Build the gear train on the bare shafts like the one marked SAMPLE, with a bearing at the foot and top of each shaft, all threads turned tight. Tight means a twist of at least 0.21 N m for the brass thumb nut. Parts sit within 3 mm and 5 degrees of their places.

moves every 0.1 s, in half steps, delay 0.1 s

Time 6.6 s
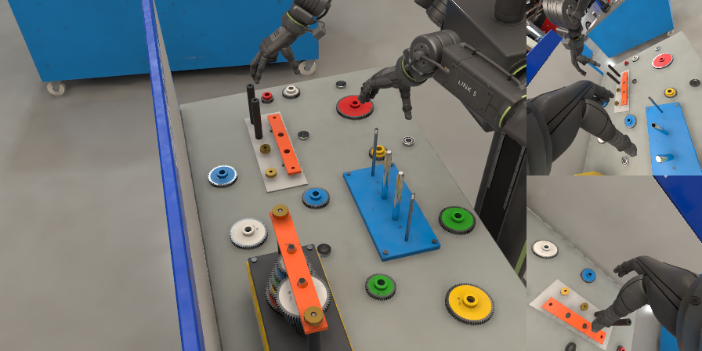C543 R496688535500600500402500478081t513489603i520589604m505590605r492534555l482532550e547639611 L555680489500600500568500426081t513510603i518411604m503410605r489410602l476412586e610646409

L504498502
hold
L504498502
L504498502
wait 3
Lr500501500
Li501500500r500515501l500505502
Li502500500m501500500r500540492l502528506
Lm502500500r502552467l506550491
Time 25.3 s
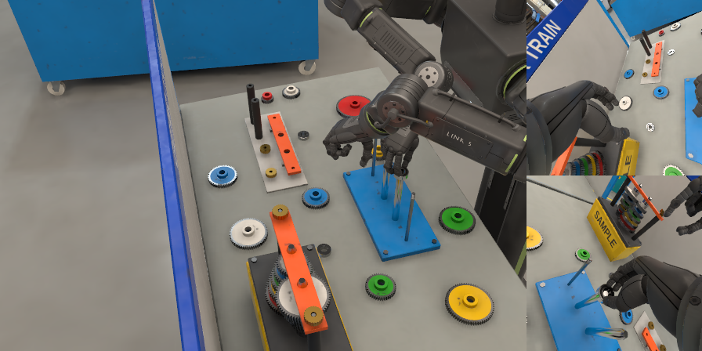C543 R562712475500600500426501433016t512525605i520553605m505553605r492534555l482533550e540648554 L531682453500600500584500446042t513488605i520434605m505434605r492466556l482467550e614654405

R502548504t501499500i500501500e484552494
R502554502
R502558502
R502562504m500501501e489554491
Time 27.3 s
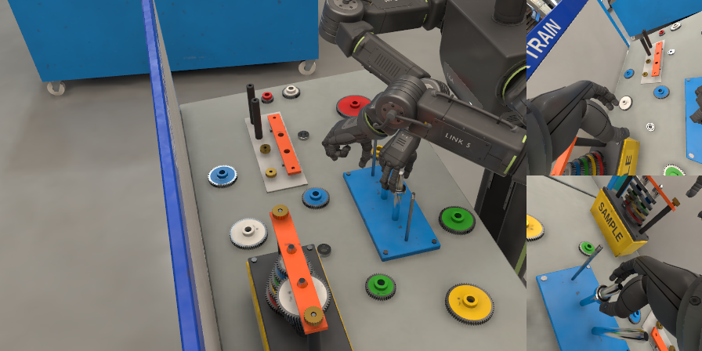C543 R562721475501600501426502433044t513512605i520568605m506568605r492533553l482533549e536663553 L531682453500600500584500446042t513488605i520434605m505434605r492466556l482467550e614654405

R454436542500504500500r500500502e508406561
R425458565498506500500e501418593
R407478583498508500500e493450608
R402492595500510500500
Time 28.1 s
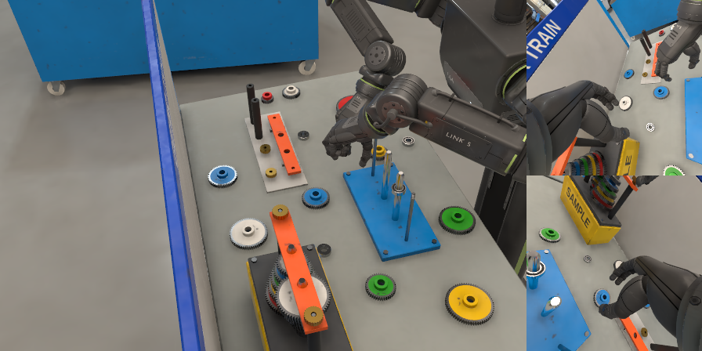C543 R538712498501600500421501438044t512511604i520568605m505568605r492533555l482533550e536647581 L531682453500600500584500446042t513488605i520434605m505434605r492466556l482467550e614654405

R430526618502508502500
R436532620502510502500
R440536621500510500500
R444538623500510500500
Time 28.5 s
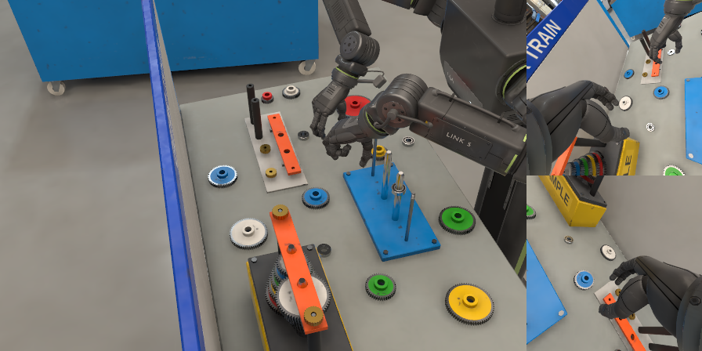C543 R526717518500600500418501442044t512511604i520568605m506568605r492533555l482533550e537652602 L531682453500600500584500446042t513488605i520434605m505434605r492466556l482467550e614654405

R446538623500510500500
R448538623502510500500
R448538623502510500500
R448538623502508502500
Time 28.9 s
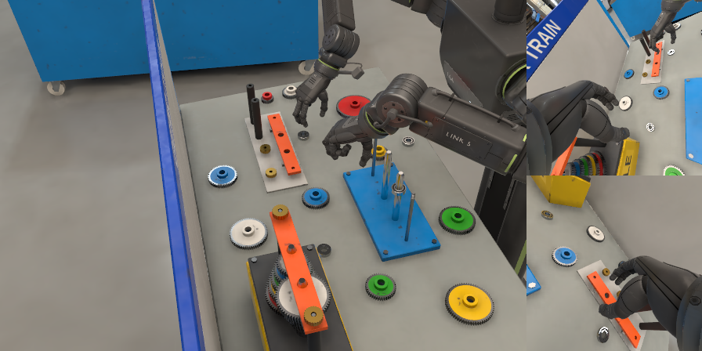C543 R516723538501600500415501447044t512511604i520568605m506568605r492533555l482533550e545659622 L531682453500600500584500446042t513488605i520434605m505434605r492466556l482467550e614654405

R448540623500508502500
R446540623500508500500
R446538623500510500500
R448538623502510500500e555524550
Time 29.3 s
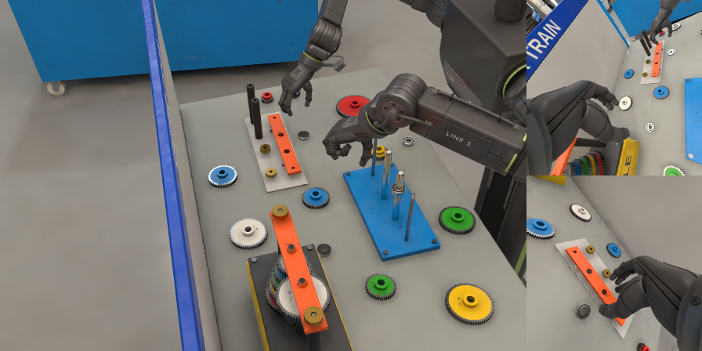C543 R507730558501600500413500451044t512511604i520568605m506568605r492533555l482533550e555666636 L531682453500600500584500446042t513488605i520434605m505434605r492466556l482467550e614654405

R448538621502510502500e550520541
R448538621502510502500e543518532
R446538621500510502500e536526526
R446538623500510502500
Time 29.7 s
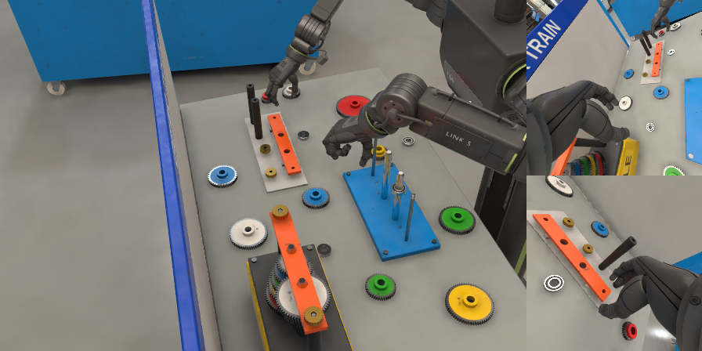C543 R498736578500600500410500456044t512511604i520568605m506568605r492533555l482533550e564670644 L531682453500600500584500446042t513488605i520434605m505434605r492466556l482467550e614654405

R448538623500508500500
R451534614502508500500
R458530596502508502500
R469522571
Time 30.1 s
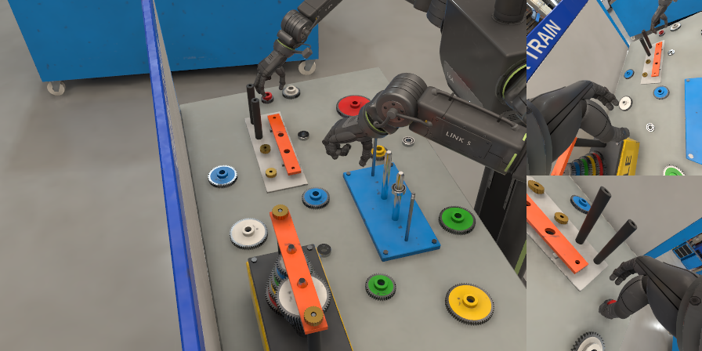C543 R489743598501600500408501460044t512511604i520568605m506568605r492533555l482533550e569674647 L531682453500600500584500446042t513488605i520434605m505434605r492466556l482467550e614654405

R481512546
R491506525
R497502512
hold
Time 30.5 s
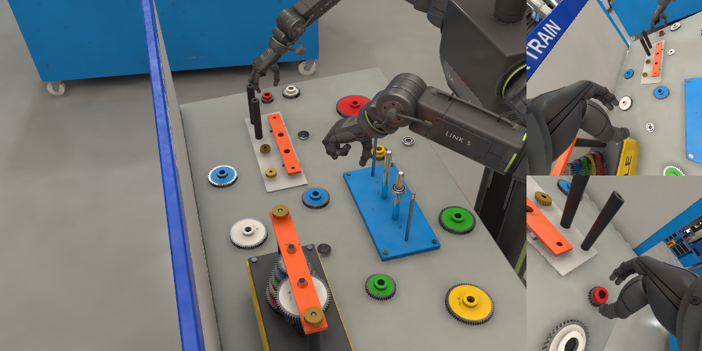C543 R485745606500600500408500461044t512511604i520568605m506568605r492533555l482533550e569675647 L531682453500600499584500446042t513488605i520434605m505434605r492466556l482467550e614654405

hold
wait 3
R502498496
hold
R502498496
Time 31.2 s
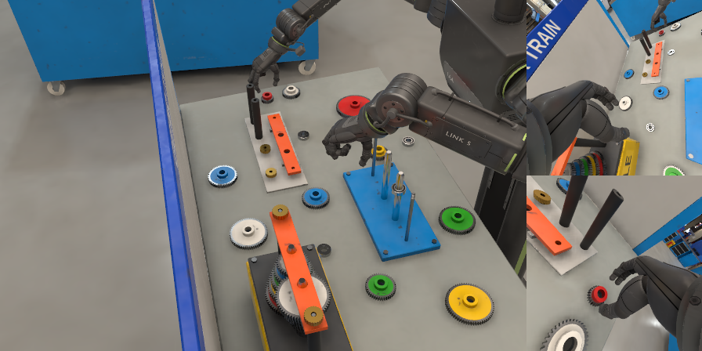C543 R485745606500600500408500462044t512511604i520568605m506568605r492533555l482533550e569675647 L531682453500600499584500446042t513488605i520434605m505434605r492466556l482467550e614654405

hold
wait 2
R502512498
R500526498
R500534498
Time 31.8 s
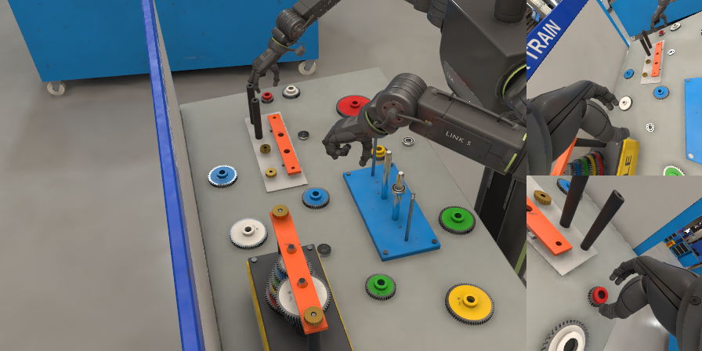C543 R485746605500600500408500461044t512511604i520568605m506568605r492533555l482533550e569675647 L531682453500600499584500446042t513488605i520434605m505434605r492466556l482467550e614654405

R502532498
R502524500
R502514500
R502506500
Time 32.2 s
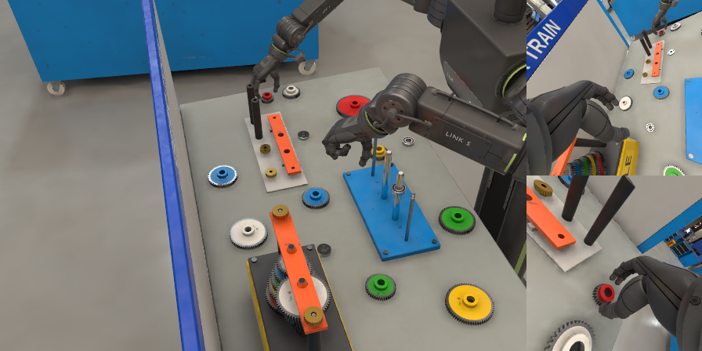C543 R485751605500600500408500461044t512511604i520568605m506568605r492533555l482533550e567676646 L531682453500600499584500446042t513488605i520434605m505434605r492466556l482467550e614654405

hold
hold
hold
L504496500
L504494502
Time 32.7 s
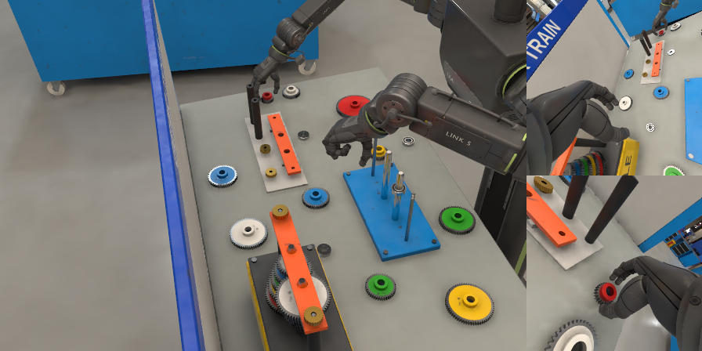C543 R485752605500600500408500462044t512511604i520568605m506568605r492533555l482533550e567676645 L531682453500600499584500446042t513488605i520434605m505434605r492466556l482467550e614654405

L504496502
L502500502
L502502500
hold
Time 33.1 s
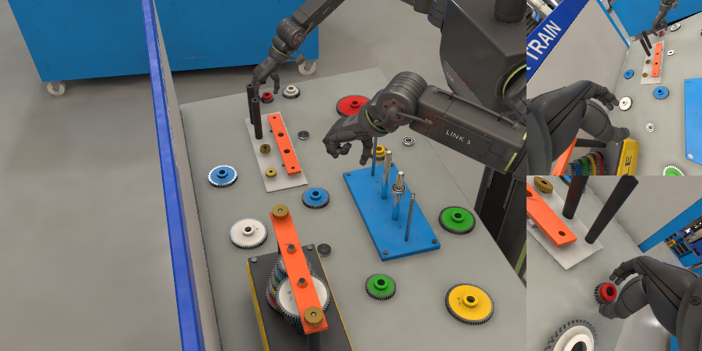C543 R485752605500600500408500462044t512511604i520568605m506568605r492533555l482533550e567676645 L531682454500600499584500446042t513488605i520434605m505434605r492466556l482467550e614654405

hold
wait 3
R502500500500502500500t500506500i500494500m500495500
Rt500511500i500489500m500489500
R502500498t500512500i500488500m500488500
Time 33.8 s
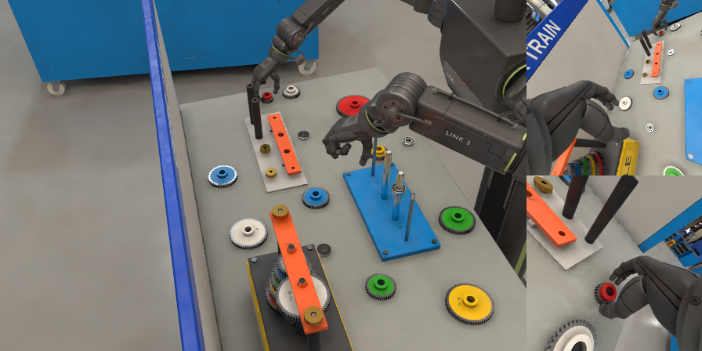C543 R485752605500600500408500462042t512512604i520566605m505567605r492533555l482533550e567676645 L531682453500600499584500446042t513488605i520434605m505434605r492466556l482467550e614654405

R502500498t500511500i500488500m500488500
Rt500499500i500499500m500495500
Rt501503499i499497499m500499499
Rt502512497i498495498m499497498r500501498l500500499
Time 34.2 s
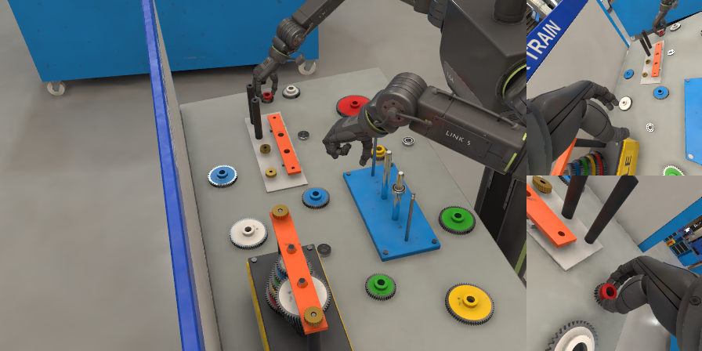C543 R485752605500600500407500462024t512519605i521556606m506556606r492533555l482533550e566676645 L531682453500600499584500446042t513488605i520434605m505434605r492466556l482467550e614654405

Rt502519495i498492498m499494497r500500497l501500498
R502496500t502519494i499491497m500493497
R502492500t501519495i499490497m500492497r500500498l501500498
R504478498m500491497r500500498l500500498
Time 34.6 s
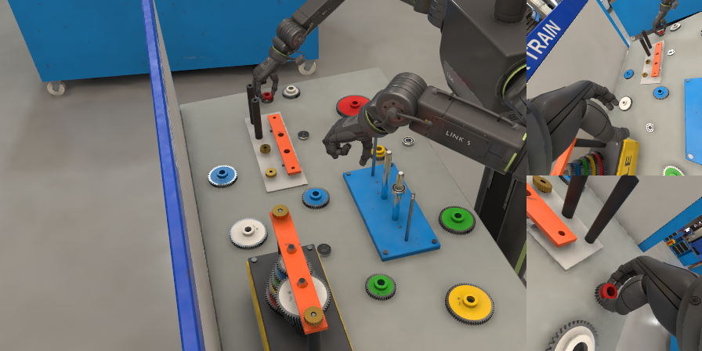C543 R485752605500600500407500462022t513521604i520556606m505556605r492534553l482533548e566676645 L531682453500600499584500446042t513488605i520434605m505434605r492466556l482467550e614654405

R509458495498502502500t501518495r500500498
R523434488497502508500r500500498l500500498
R538412482495502514500
R549396477494502518500r500500498l500501498
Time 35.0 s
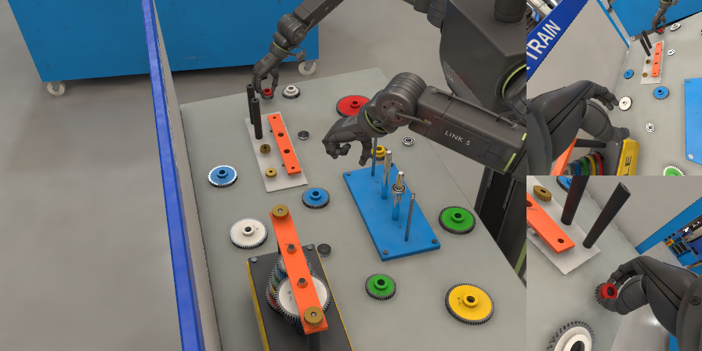C543 R486747605499600499407499463022t512521604i520556605m505556605r492533551l482533546e569675647 L531682454500600499584500446042t513488605i520434605m505434605r492466556l482467550e614654405

R555388473492502517500
R555384471492502517500
R555384471492502519500r500501499l500501499
R555388473492502519500
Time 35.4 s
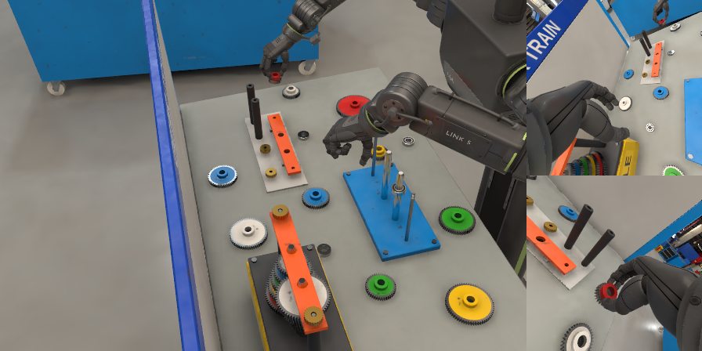C543 R494730600489599496407488464022t512521604i520556605m505556605r492533549l482534544e582676653 L531682454500600500584500446042t513488605i520434605m505434605r492466556l482467550e614654405

R553394475492502517500
R544414478495502514500
R534436483495502510500r499501499
R521460490e512510499
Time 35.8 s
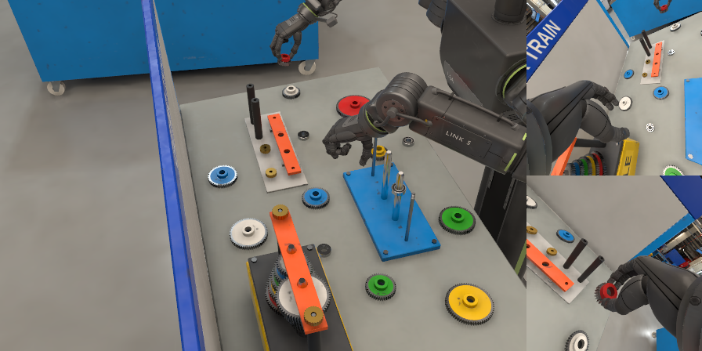C543 R502712596478597492409477466022t512521604i520556605m505556605r492534548l482535543e591678655 L531682453500600500584500446042t513488605i520434605m505434605r492466556l482467550e614654405

R513476495
R506488497
R504494498
hold
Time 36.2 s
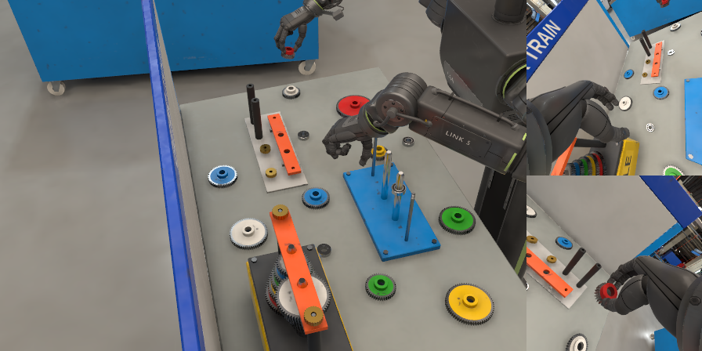C543 R504707595476597491409474467022t512521604i520556605m505556605r491535547l482535543e593679656 L531682453500600499584500446042t513488605i520434605m505434605r492466556l482467550e614654405

hold
R505498492492502497500
R508496485484504494500
R513496473471508487500
R518492464460510480500
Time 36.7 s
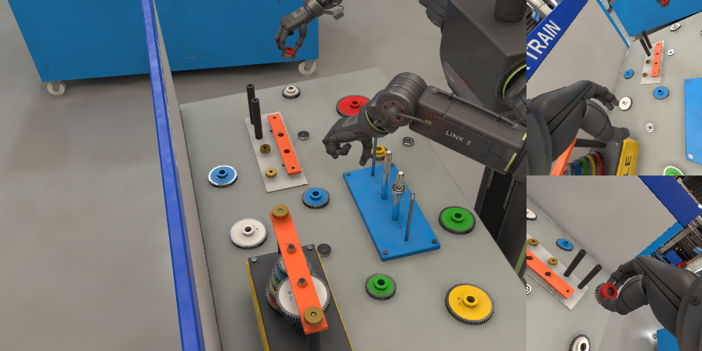C543 R505707594477597488408475469022t512521604i520556605m505556605r491535547l482535543e593679656 L531682453500600499584500446042t513488605i520434605m505434605r492466556l482467550e614654405

R523488450447514471500
R528482440435518463500
R530476437426522457500
R530470437423526450500
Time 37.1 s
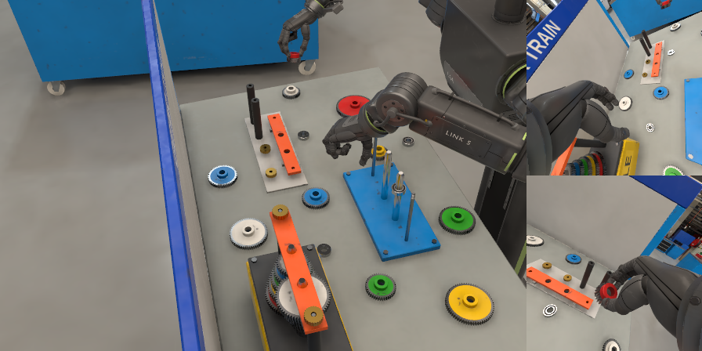C543 R508705585489592463403482482022t512521604i520556605m505556605r491535547l482535543e592679655 L531682453500600499584500446042t513488605i520434605m505434605r492466556l482467550e614654405

R528464438421526446500
R526460442421526444500
R523456446423526440500
R521452450424528436500
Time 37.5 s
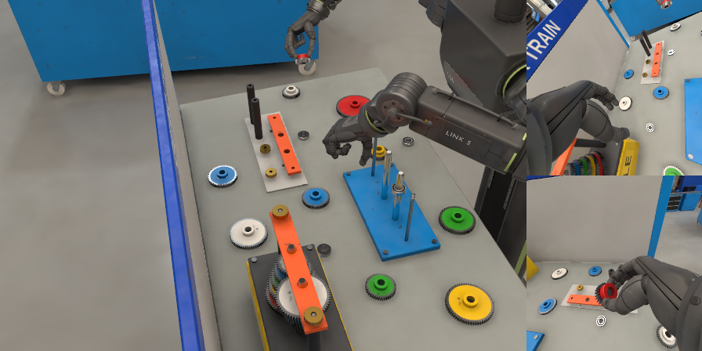C543 R513700574505568427400507500022t512521604i520556605m505556605r491535547l482535543e591678655 L531682453500600499584500446042t513488605i520434605m505434605r492466556l482467550e614654405

R516448455426526434500
R514446461426526432500
R509446467427526428500
R505446470429524427500
